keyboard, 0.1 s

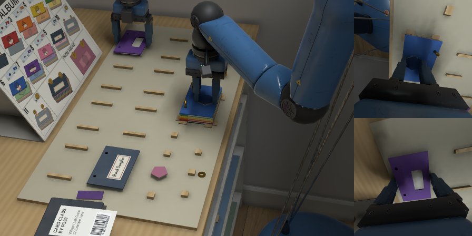R -152 888 1544, 0 100 0, 97 0 -23, 88. L 53 869 1215, 0 100 0, -97 0 24, 36. Base. Camera 918, -1 61 79, 100 2 0

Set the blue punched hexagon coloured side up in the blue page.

R> x3 L> z15
